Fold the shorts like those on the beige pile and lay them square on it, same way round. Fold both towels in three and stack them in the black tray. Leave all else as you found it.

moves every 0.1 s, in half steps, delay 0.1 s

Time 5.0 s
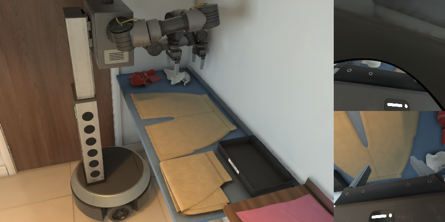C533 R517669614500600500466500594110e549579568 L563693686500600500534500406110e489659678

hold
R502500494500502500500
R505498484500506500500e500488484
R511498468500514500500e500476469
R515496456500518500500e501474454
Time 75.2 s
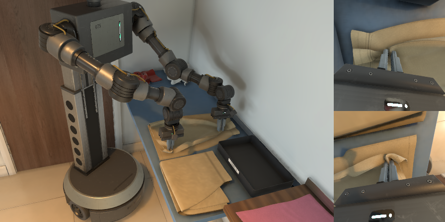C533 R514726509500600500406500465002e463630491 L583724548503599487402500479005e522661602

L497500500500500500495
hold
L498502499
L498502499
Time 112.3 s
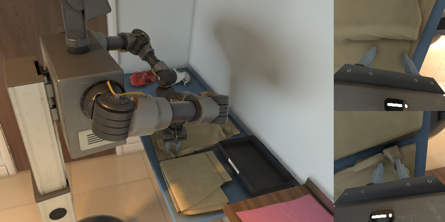C533 R517722502498600507403500476035e545625451 L509722537505598479403500475071e469620588

R500504500
R500504500
R500504500
R500506500
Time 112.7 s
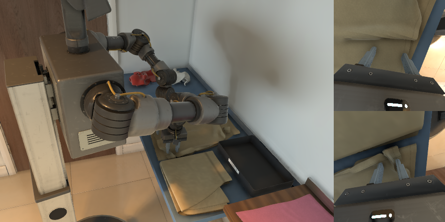C533 R517723502498600507403500476035e544626451 L509722537505598479403500475071e469620588

R500506500
hold
R500504500
R500504500
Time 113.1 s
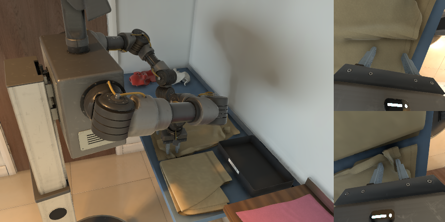C533 R517724502498600507403500476035e544627451 L509722537505598479403500475071e469620588

R500506500
R500506500
hold
R500504500
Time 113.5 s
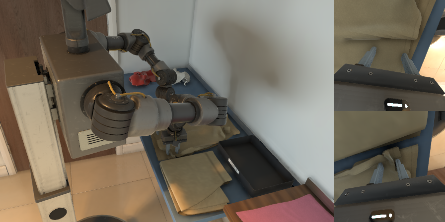C533 R517725502498600507403500476035e544627451 L509722537505598479403500475071e469620588

R500506500
R498506499
R500498500
hold
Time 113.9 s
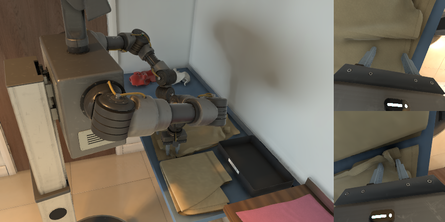C533 R517726502498600507403500476035e544628451 L509722537505598479403500475071e469620588

hold
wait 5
R498500499500498500506
R496502499
R496502499500500500505
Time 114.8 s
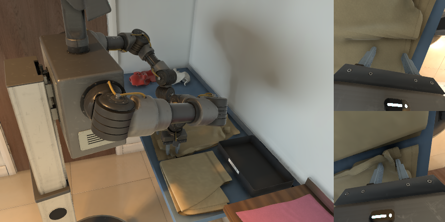C533 R517726503498600507403500475040e544628451 L509722537505598479403500475071e469620588

R493502499
R494500498500500500505
R493500499
R494500498500500500504
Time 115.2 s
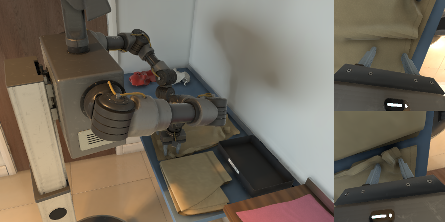C533 R516726502498600507403500475050e543628451 L509722537505598479403500475071e469620588

R493500499
R494500498500500500505
R494500498
R494502498500500500505
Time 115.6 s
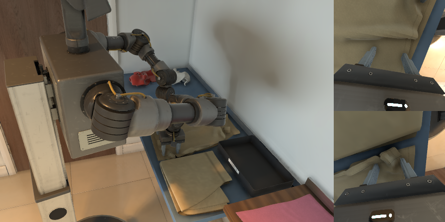C533 R515726502498600507403500475059e543628451 L509722537505598479403500475071e469620588

R494502498
R494500498500500500504
R493500499
R493500499500500500505
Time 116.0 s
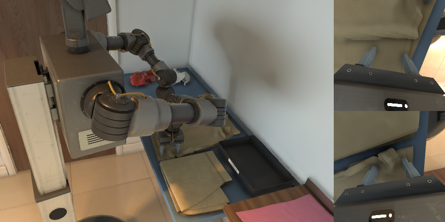C533 R513726502498600507403500475068e543629451 L509722537505598479403500475071e469620588

R493500499
R496500499
hold
hold
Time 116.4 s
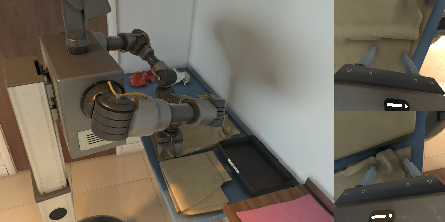C533 R512726502499600507403500475073e543629451 L509722537505598479403500475071e469620588

R498500499
hold
R498502499
R500504500
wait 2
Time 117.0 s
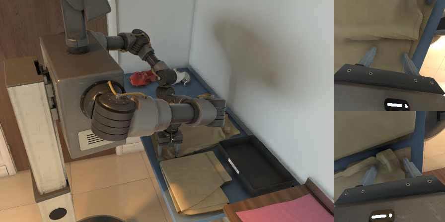C533 R512726501499600507403500475073e543629451 L509722537505598479403500475071e469620588

R498504499
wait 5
L500502500
R500504500 L500504500
L500506500
L500506500
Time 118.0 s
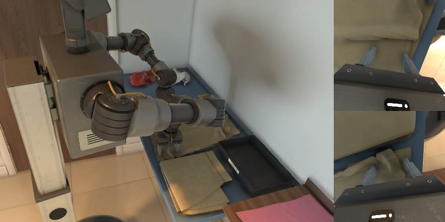C533 R512726502499600507403501475073e543629452 L509723537505598479403500475071e469620588

L500506500
L500506500
L500506500
L500506500
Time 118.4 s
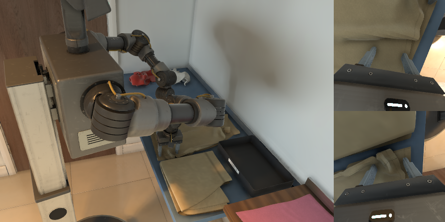C533 R512726502499600507403501475073e543629452 L509724537505598479403500475071e469621587

L500506500
L501506498
L501506498500500500497
L500506500
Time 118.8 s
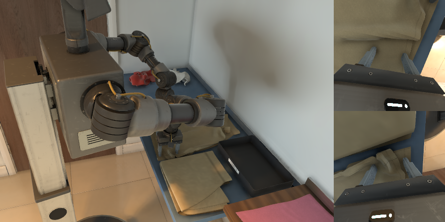C533 R512726502499600507403501475073e543629452 L509725537505598479403500475071e469622587

L500508500
L500500500500500500496
hold
L502500501500500500503
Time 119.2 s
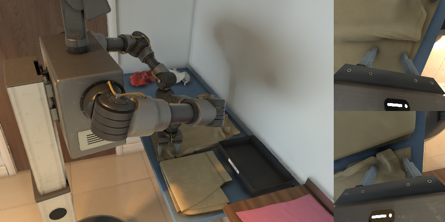C533 R512726502499600507403501475073e543629452 L509725537505598479403500475067e469622587

hold
hold
hold
hold
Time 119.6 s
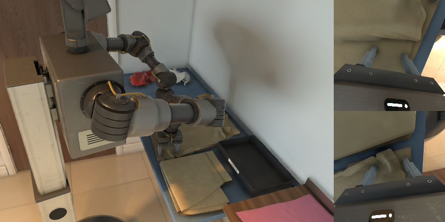C533 R512726502499600507403501475073e543629452 L509726537505598479403500475070e469622587

hold
L500502500
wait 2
L499502504
L498504509
L497504513
L496504515
L496504517
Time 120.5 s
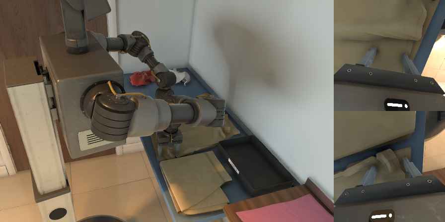C533 R512726502499600507403501475073e543629452 L509726538505598479403500475070e469622588

L496506517
L496506517
L495506516
L495506519
